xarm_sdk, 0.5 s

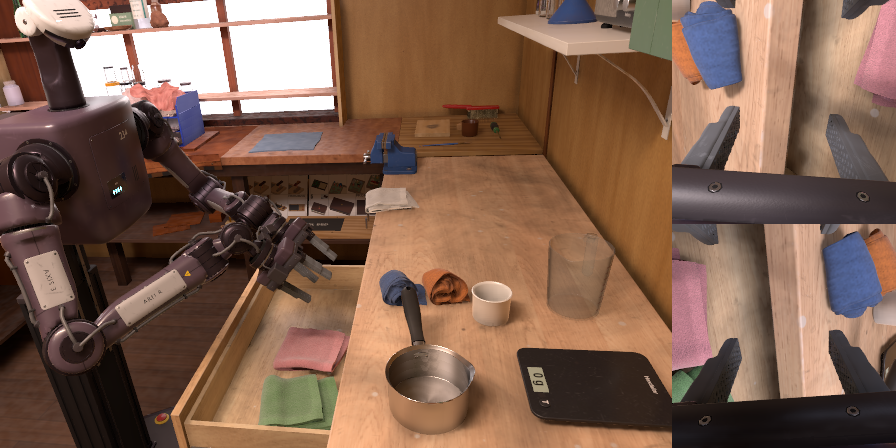R 549 -39 930, 76 12 -64, 65 -1 76, 70. L 550 52 926, 76 -15 -63, -64 2 -77, 70. Base. Camera 752 -975 1514, -14 90 -42, 99 12 -7
right.set_servo_cartesian([548.9, -39.4, 929.8, 130.1, -5.2, 95.0])
right.set_gripper_position(544)
left.set_servo_cartesian([549.6, 52.3, 926.0, -129.6, -4.9, -97.4])
left.set_gripper_position(538)
base.move(0.0, 0.0, 0.0)

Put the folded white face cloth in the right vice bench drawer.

right.set_servo_cartesian([548.3, -37.9, 930.2, 130.2, -5.1, 95.0])
left.set_servo_cartesian([549.0, 53.9, 926.1, -129.5, -5.1, -97.4])
base.move(-3.5, 93.0, 0.0)
